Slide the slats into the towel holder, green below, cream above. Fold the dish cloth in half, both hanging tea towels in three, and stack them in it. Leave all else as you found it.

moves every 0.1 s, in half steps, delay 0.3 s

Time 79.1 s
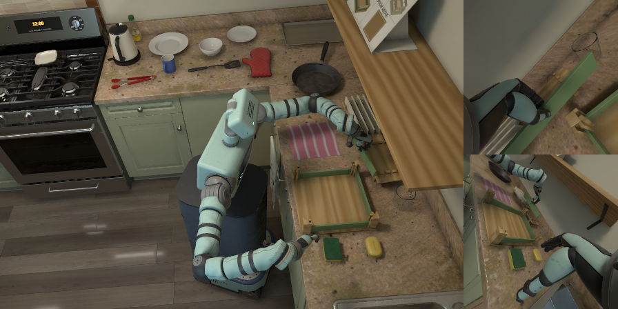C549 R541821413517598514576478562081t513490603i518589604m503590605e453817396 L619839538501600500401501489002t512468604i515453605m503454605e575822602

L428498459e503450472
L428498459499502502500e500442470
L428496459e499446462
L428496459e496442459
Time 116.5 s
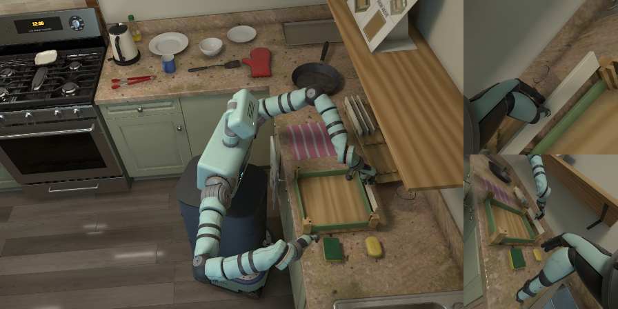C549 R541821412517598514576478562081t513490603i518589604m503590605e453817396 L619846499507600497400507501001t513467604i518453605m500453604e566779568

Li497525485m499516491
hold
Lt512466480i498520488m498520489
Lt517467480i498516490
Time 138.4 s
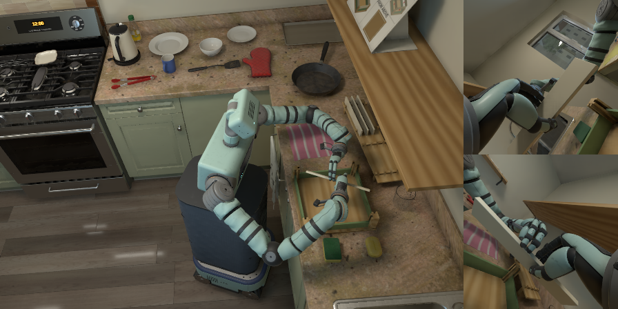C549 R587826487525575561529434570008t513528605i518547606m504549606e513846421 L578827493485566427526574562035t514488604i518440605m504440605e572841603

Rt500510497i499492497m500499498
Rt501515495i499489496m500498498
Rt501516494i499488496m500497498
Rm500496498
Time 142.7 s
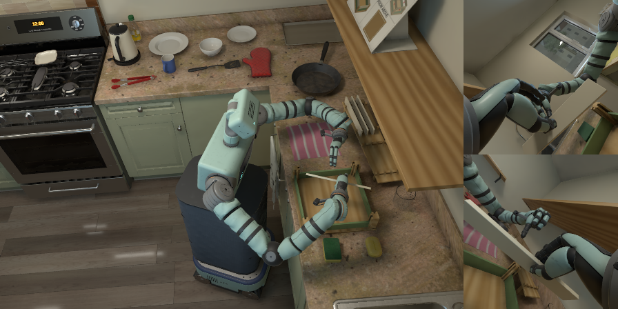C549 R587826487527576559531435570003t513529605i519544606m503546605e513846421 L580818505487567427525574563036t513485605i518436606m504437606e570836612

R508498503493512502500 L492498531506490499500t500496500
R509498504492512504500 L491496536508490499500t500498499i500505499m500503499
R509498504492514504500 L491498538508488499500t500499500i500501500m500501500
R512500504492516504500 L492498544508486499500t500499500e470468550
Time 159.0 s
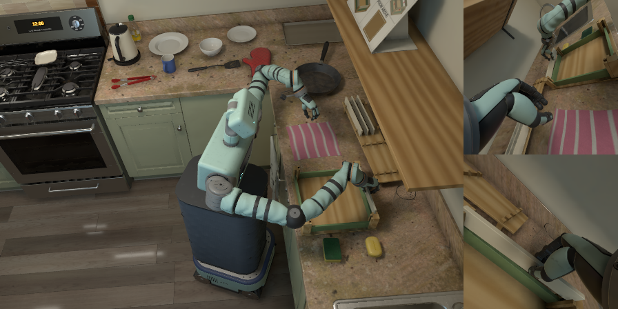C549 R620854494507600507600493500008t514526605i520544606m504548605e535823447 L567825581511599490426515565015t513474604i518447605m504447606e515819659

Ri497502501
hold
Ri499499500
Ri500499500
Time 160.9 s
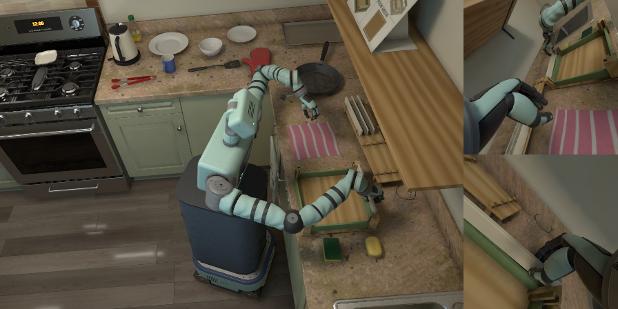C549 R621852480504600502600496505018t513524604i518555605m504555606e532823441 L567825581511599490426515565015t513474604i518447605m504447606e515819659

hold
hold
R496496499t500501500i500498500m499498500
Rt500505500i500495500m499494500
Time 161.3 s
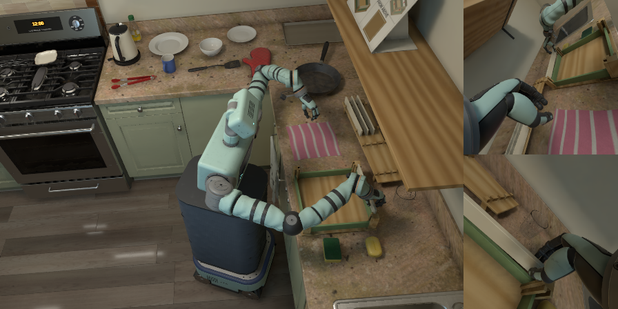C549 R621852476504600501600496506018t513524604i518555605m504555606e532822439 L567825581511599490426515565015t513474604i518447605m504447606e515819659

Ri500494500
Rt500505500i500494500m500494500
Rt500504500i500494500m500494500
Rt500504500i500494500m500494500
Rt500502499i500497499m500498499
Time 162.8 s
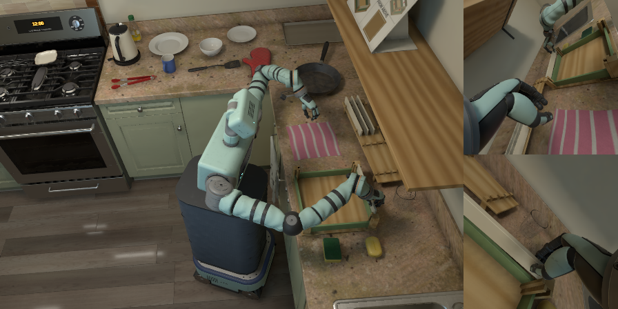C549 R621852476504600501600496506003t513531604i518546605m504546606e532822439 L567825581511599490426515565015t513474604i518447605m504447606e515819659

R497506500
R497506500
R497506500
R497506500
R496508502
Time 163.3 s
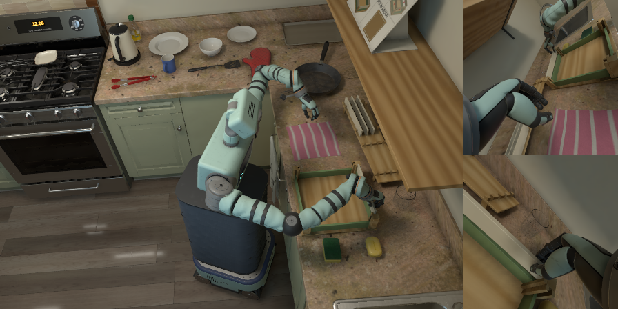C549 R621853476504600501600496506003t513531604i517546605m504546606e531823439 L567825581511599490426515565015t513474604i518447605m504447606e515819659

R496508502
R497506500
R496504502
hold
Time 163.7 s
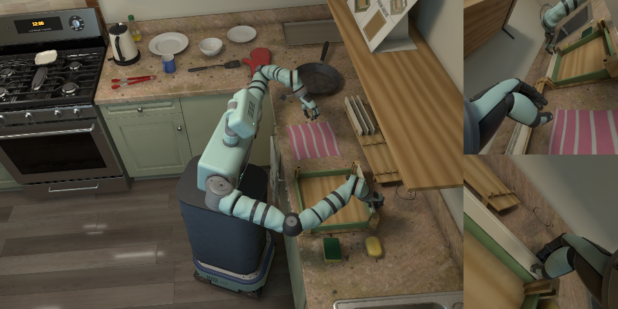C549 R621855476504600501600496506003t512531604i517546605m504546606e531825439 L567825581511599490426515565015t513474604i518447605m504447606e515819659

hold
R497496500
Rt504520491
R497498500
hold
R496496499
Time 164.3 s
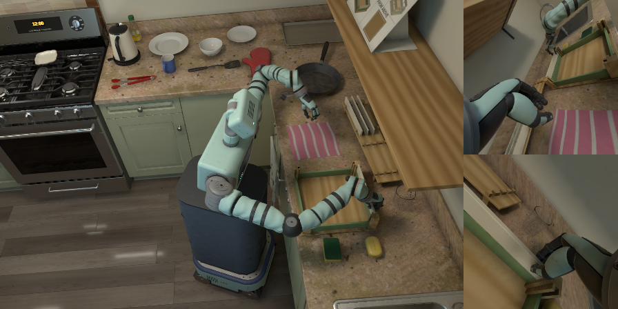C549 R621857476504600501600496506003t512531604i517546605m504546606e531825439 L567825581511599490426515565015t513474604i518447605m504447606e515819659

hold
hold
hold
hold
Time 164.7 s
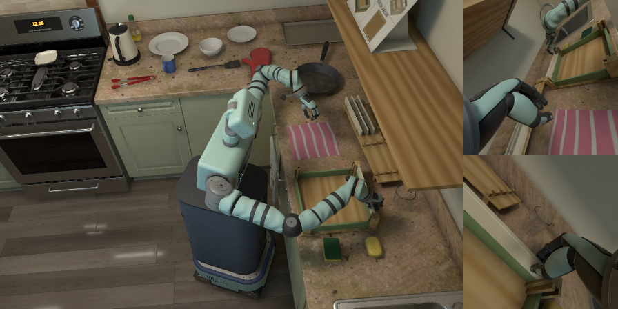C549 R621857476504600501600496506003t513531604i517546605m504546606e531825439 L567825581511599490426515565015t513474604i518447605m504447606e515819659

hold
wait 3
Rt502513495i500491497m500494497
Rt501503499i500498499m500499499
Rt500499500i500501500m500501500
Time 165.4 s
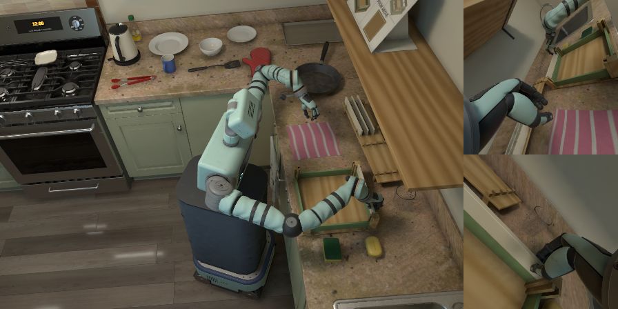C549 R621857476504600501600496506003t513531604i518546605m504547606e531825439 L567825581511599490426515565015t513474604i518447605m504447606e515819659

Rt500499500i499501500m500501500
Rt500498500i500502500m500502500
Rt500498500i500502500m500502500
Rt500494500i500506500m500507500
Rt500496500
Rm500504499
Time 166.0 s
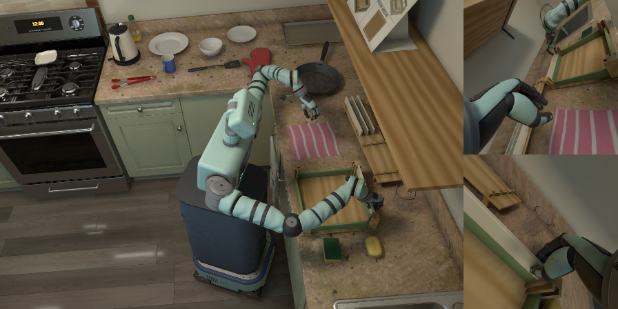C549 R621857476504600501600496506008t513528604i517548605m504549606e531825439 L567825581511599490426515565015t513474604i518447605m504447606e515819659

hold
hold
hold
R497488500t500499500i500502500m500501500 L503498502500498500500
R497478500t500493500i500507500m500507500 L512500507500494500500
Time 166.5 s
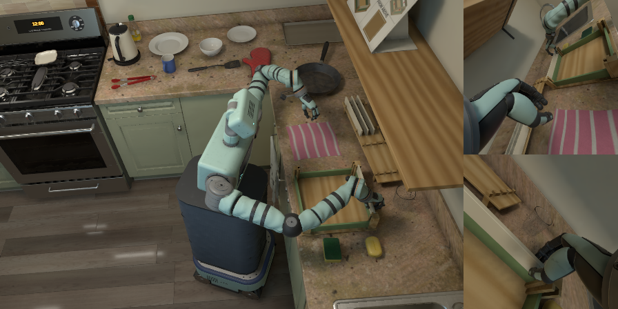C549 R621857476504600501600496506018t512524604i517554605m504555605e531825439 L567825581511599490426515565015t513474604i518447605m504447606e515819659

R497468500t500488500i500513500m500512500 L519500512502492501500
R496456499t500484500i500516500m500516500 L526502515502490501500
R494444498t500485500i500515500m500515500 L536504519502486501500
R490434493498498499500 L545504524502484501500
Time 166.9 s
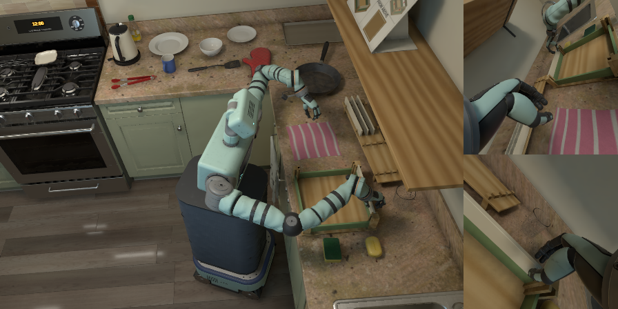C549 R621855476504600501600496506022t512522604i517557605m504557605e531824439 L569826581511599490424515564015t513474604i518447605m504447606e515819659

R471438478500494497500 L551506529503482502500
R450448463500490497500 L557506531503478502500
R439464449501486496500 L560506530503476502500
R431478443502484497500 L560506530502478501500
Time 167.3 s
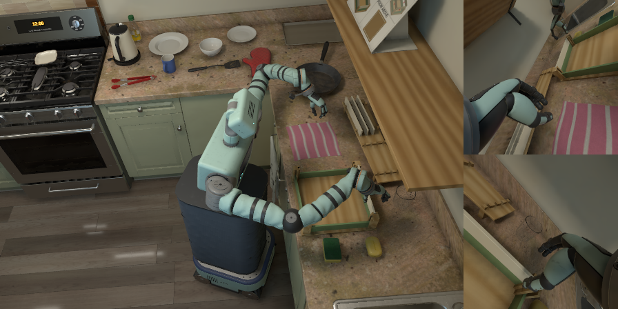C549 R619841475504600500600496507058t512505604i517575606m504575605e532818439 L579827587510599493417512555015t513474604i518447605m504447606e516817658

R426484442501484498500 L560506533502478501500
R428484443501484498500 L562508534503476502500
R428484443502484497500 L562508534503476502500
R428484443502484497500 L562506534502478501500
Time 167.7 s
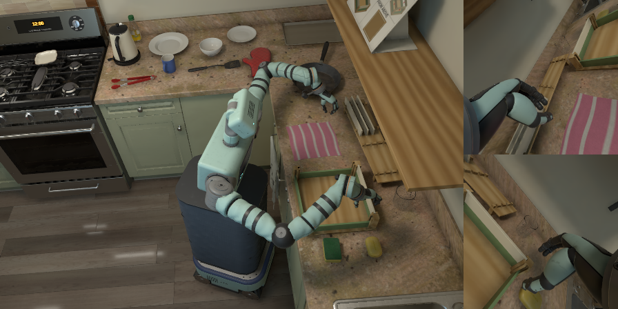C549 R606835465508600501598492518060t512503604i517576606m504576605e522818424 L593830594508600495409509540015t513474604i518447605m504447606e519813657

R426484442501484498500 L560506533502478501500
R426486442501484498500 L560508533502478501500
R428486443502484497500 L562508534502478501500
R428484443502484497500 L562506534502476501500
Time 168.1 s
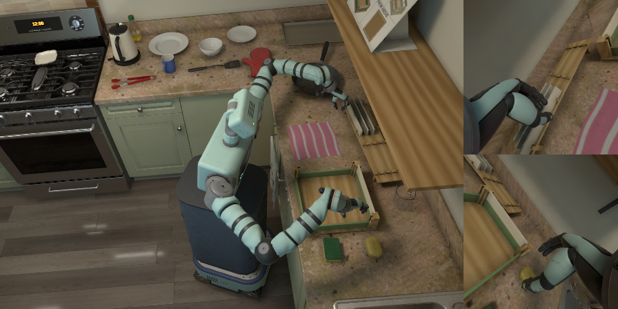C549 R591832452511599503595488529060t512503604i517576606m504576605e507819410 L607832602505600498403506524015t513474604i518447605m504447606e524806654

R429484441501484498500 L562506534502476501500
R429484441503484500500 L563506533502478501500
R428484443504484498500 L563508533502478501500
R428486443502484497500 L562512531502480501500
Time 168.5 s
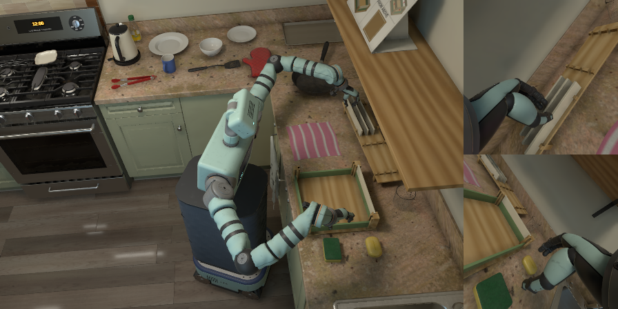C549 R575828440514599505590485540060t512503604i517576606m504576605e490819401 L621835610502600499400502507015t513474604i518447605m504447606e530797648

R428484443502484497500 L559522525500484500500
R429484444501484498500 L557532518500490500500
R436486449503486500500 L544540511
R444488455503488500500 L529544504500498497500
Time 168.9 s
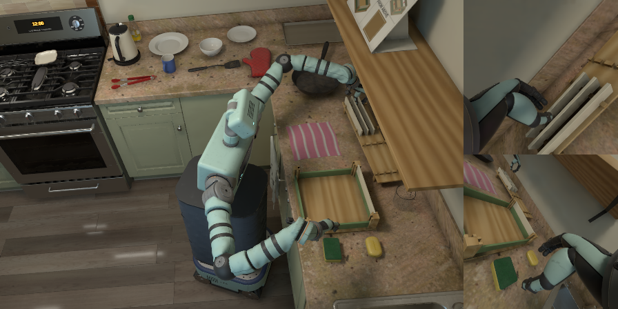C549 R560825428517598509584481551060t512503604i517576606m504576605e472818396 L635838617500600500400500492015t513474604i518447605m504447606e539788637

R452490464501490498500 L513542502
R460492470501492498500 L503536502
R468492479502494501500e484506501 L499526502
R476494485502496501500e496510499 L498516499e506510499
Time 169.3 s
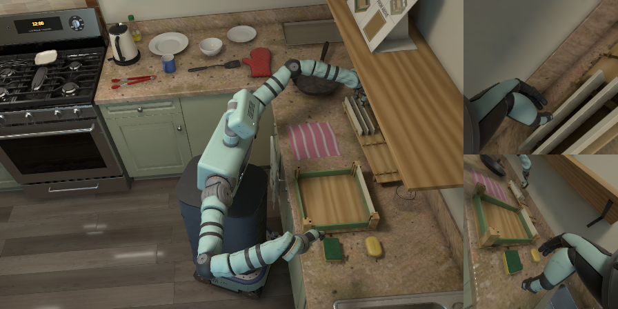C549 R547823417518598512578479558060t512503604i517576606m504576605e457814396 L644848619499600500401499488015t513474604i518447605m504447606e549789627

R486498492e500504500 L498508499
Re503502500 L497502500
R497496500
hold
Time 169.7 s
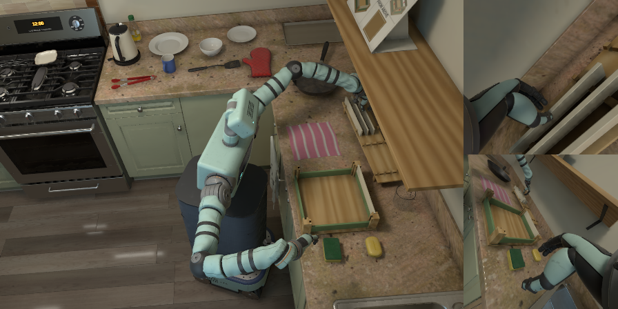C549 R541822413518597514576477561060t512503604i517576606m504576605e452814397 L645853619500600500401500488015t513474604i518447605m504447606e550791627

hold
hold
R497500500 L498496503
hold
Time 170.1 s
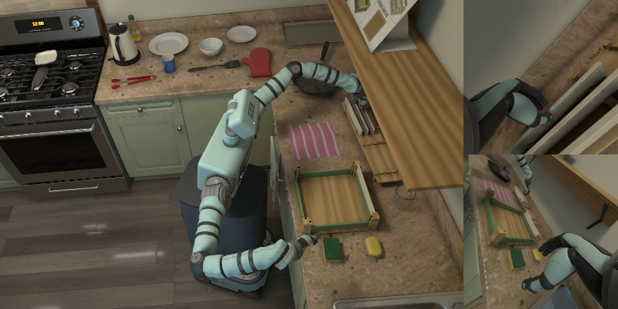C549 R541821413517597514576478561060t512503604i517576606m504576605e452814397 L645854619500600500401500488015t513474604i518447605m504447606e550792627

hold
R496498502
hold
hold
L497500500
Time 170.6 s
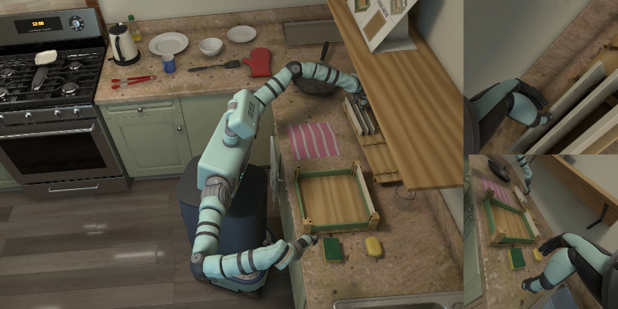C549 R541822413517598514576478561060t512503604i517576606m504576605e452814397 L645853620500600500401500488015t513474604i518447605m504447606e550792627

L497506500
L496508502
L498508503
L499508502
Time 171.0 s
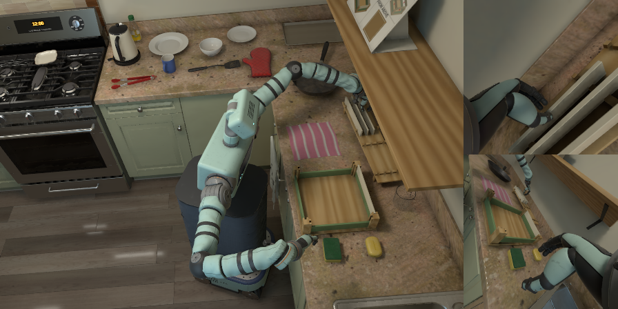C549 R541822413517598514576478561060t512503604i517576606m504576605e452814397 L645854620500600500401500488015t513474604i518447605m504447606e550792627

L497508500
L497508500
L497508500
L497508500
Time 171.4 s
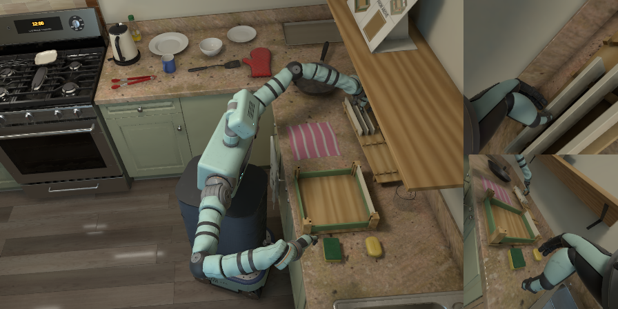C549 R541822413517598514576478561060t512503604i517576606m504576605e452814397 L645856620500600500401500488015t513474604i518447605m504447606e550793627

L496506502
hold
L497498500
hold
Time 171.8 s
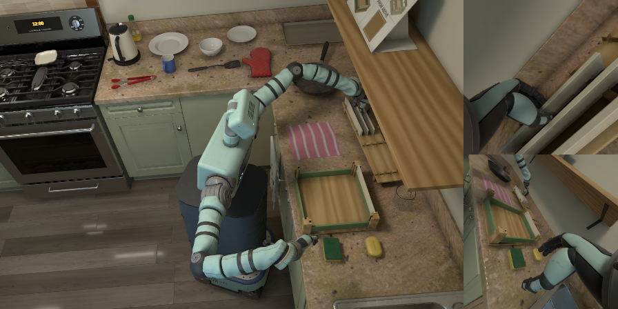C549 R541822413517598514576478561060t512503604i517576606m504576605e452814397 L645859620500600500401500488015t513474604i518447605m504447606e551794627

hold
Lt500496500i500504500m500505500
Lt500495500i500505500m500506500
Lt500495500i500505500m500506499
Lt500495500i500506500m500506499
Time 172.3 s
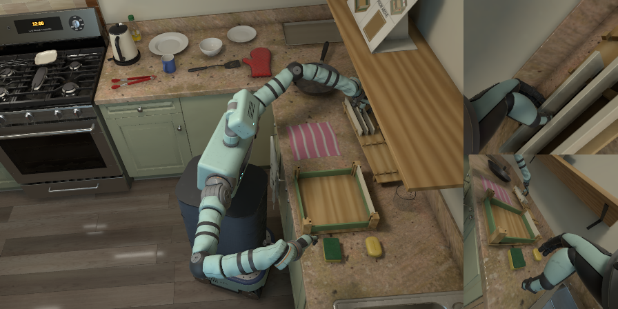C549 R541822413517598514576478561060t512503604i517576606m504576605e452814397 L645859620500600500401500488015t513474604i518447605m504447606e551794627

Lt499500500i500506500m500501500
Lt500497499i499502499m500501499
Lt501491497i499504498m500502499
Lt501485495i499506497m500504498
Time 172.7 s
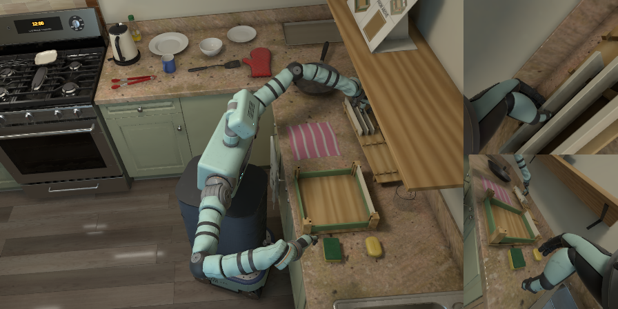C549 R541822413517598514576478561060t512503604i517576606m504576605e452814397 L645859620500600500401500488006t513471605i518452606m504452606e551794627

Lt501485495i499508497m500505498
Li499509496m500506497
hold
hold
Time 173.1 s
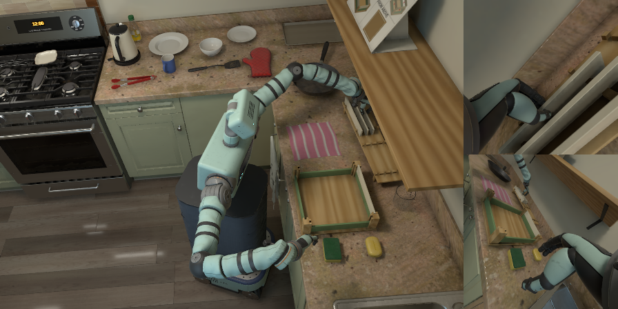C549 R541822413517598514576478561060t512503604i517576606m504576605e452814397 L645859620500600500401500488004t513469605i518453606m504453606e551794627

L497490500
L497484500
L497478500
L497470500
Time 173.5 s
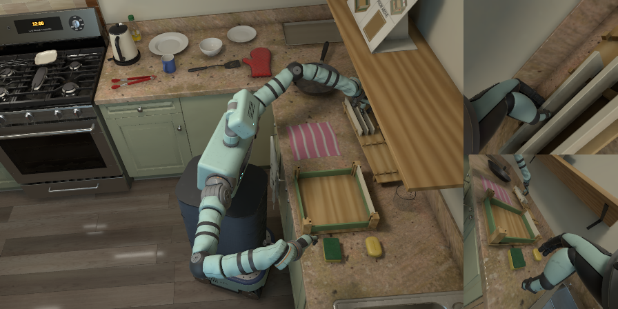C549 R541822413517598514576478561060t512503604i517576606m504576605e452814397 L645859620500600500401500488003t513469604i517454605m503453605e551794627

L494464501
L493458500
L486454499
L478452499
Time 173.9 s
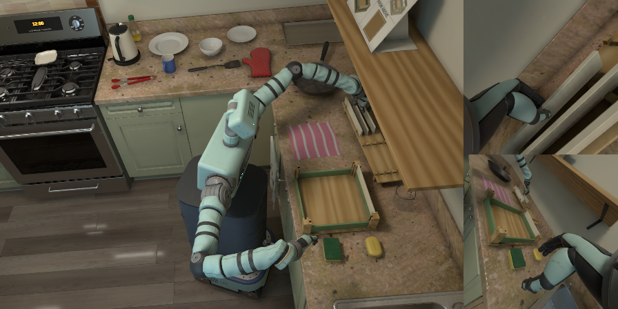C549 R541822413517598514576478561060t512503604i517576606m504576605e452814397 L645856620500600500401500488003t513469604i517454605m503453605e550793627

L476456499502500501500
L477460498
L480466497
L484474498500500500500
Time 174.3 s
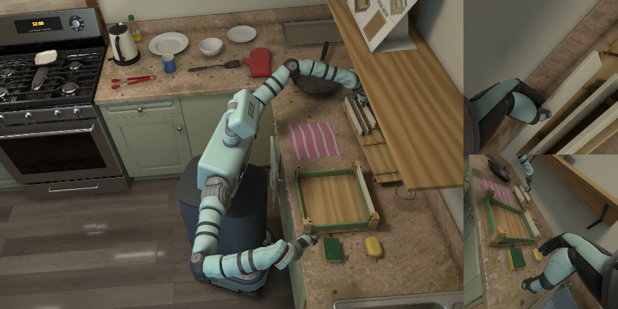C549 R541822413517598514576478561060t512503604i517576606m504576605e452814397 L642846620500600500401500488003t513469604i517453605m503453605e547790630

L487480500
L490484500
hold
hold
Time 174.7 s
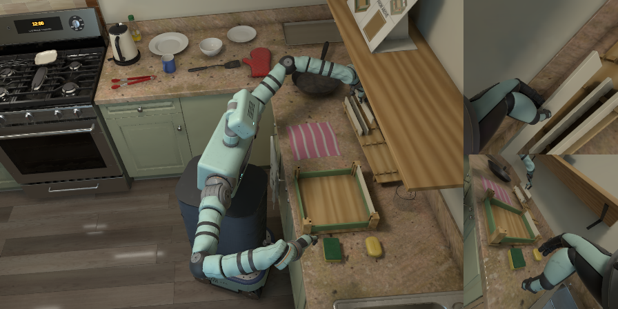C549 R541822413517598514576478561060t512503604i517576606m504576605e452814397 L638839619500600500401500488003t513469604i517453605m503453605e543788633

hold
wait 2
Le502508504
Le504518508
Le504520508
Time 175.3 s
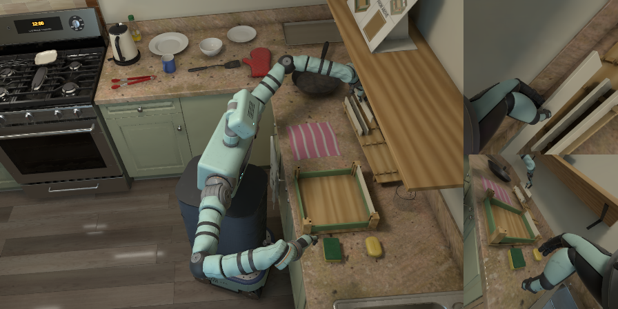C549 R541822413517598514576478561060t512503604i517576606m504576605e452814397 L637838619500600500401500488003t513469604i517453605m503453605e542788634

Le504522508
L497496500t501486495m500504499
Le505514504
hold
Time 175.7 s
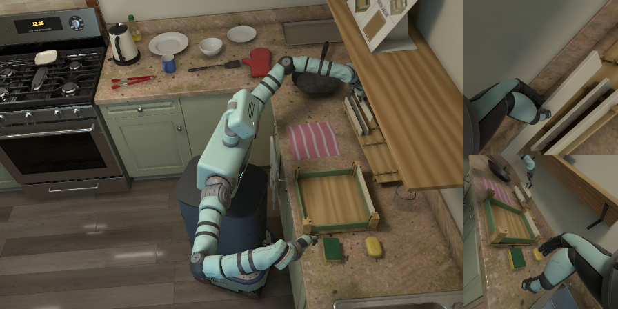C549 R541822413517598514576478561060t512503604i517576606m504576605e452814397 L637838619500600501401500488003t513469604i517453605m503453605e542791635

hold
hold
L495496496500502500500
L492496491500504500500
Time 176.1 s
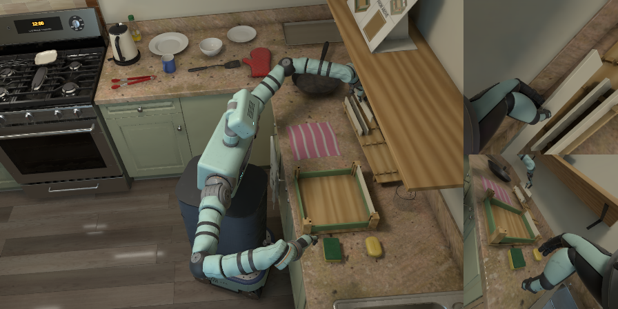C549 R541822413517598514576478561060t512503604i517576606m504576605e452814397 L637838619500600501401500488003t512469604i517453605m503453606e542794637

L488496486500508500500
L485496484500510500500i500509497m501505498
L483496480498512499500
L480496473498516499500
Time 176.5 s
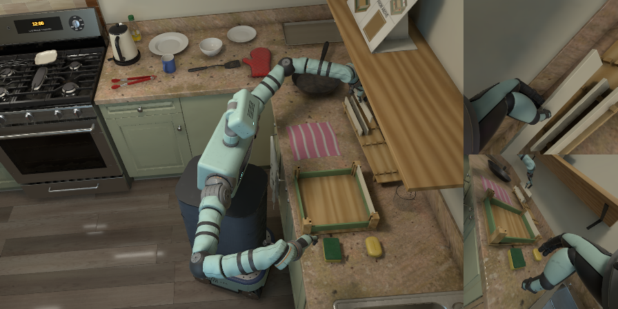C549 R541822413517598514576478561060t512503604i517576606m504576605e452814397 L637837618500600501401500489003t512469604i517453605m503453606e542794637

L477496468500518500500e490490503
L475496464500520500500e492488501
L470496460500522500500e491494506
L468498456500524500500e491498506
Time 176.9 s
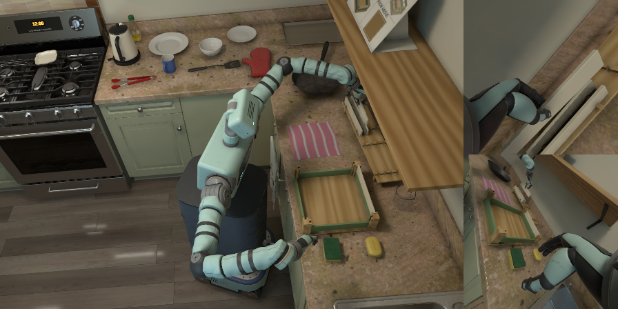C549 R541822413517598514576478561060t512503604i517576606m504576605e452814397 L633837613501600500400501499003t513469604i517453606m503453606e540794639

L466498452498526499500
L466498449497528500500
L464496448499530502500
L464496448500530500500
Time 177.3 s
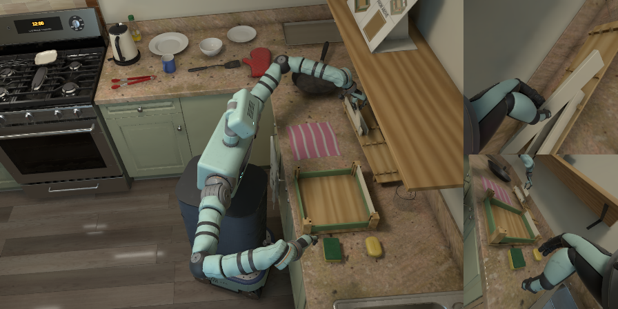C549 R541822413517598514576478561060t512503604i517576606m504576605e452814397 L628837605501600501401501513003t513469604i517453606m504453606e537792641

L464496448498528499500
L463496450497528500500
L464498448499530502500
L464498448500530500500
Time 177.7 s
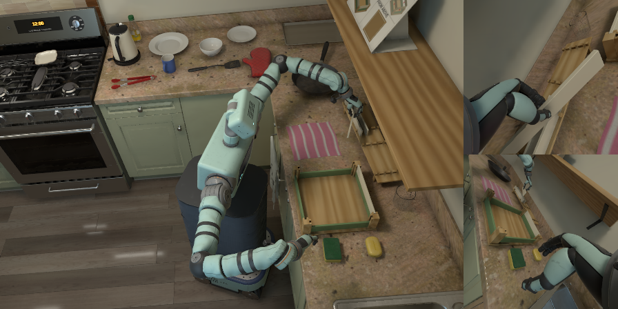C549 R541822413517598514576478561060t512503604i517576606m504576605e452814397 L621837594501600500406501535003t513469604i517453606m504453606e536793642

L464496448498528499500
L464496448497528500500
L463498450499528502500
L463498450499528502500
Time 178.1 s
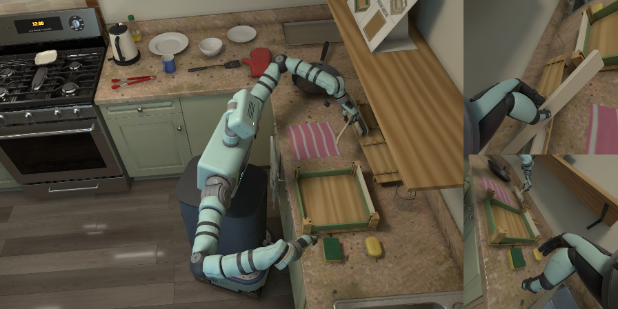C549 R541822413517598514576478561060t512503604i517576606m504576605e452814397 L613838581502600500418502557003t513469604i517453606m504453606e536792641

L464496448498530499500
L464496448498530499500
L464496448499528502500
L464498448499528502500e520496480
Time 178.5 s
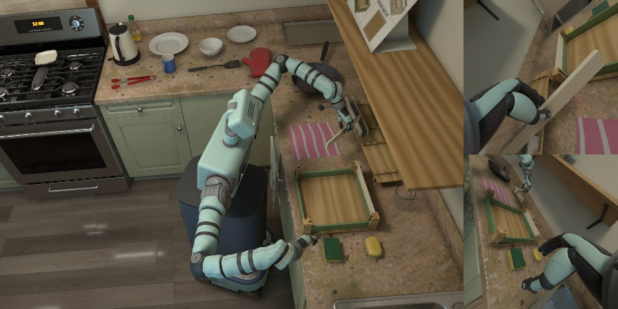C549 R541822413517598514576478561060t512503604i517576606m504576605e452814397 L605837569502600498432502573003t513469604i517453606m504453606e538791639

L466498449497530500500
L465498451497530500500
L465498451498528499500
L466496449498528499500
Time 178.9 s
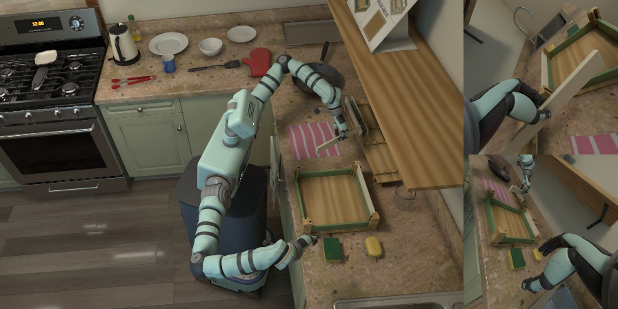C549 R541822413517598514576478561060t512503604i517576606m504576605e452814397 L597837557501600498450503586003t513469604i517453606m504453606e541789636

L465496451499528502500m500506497
L466498455499526502500
L470498460498522499500
L474500465498520499500
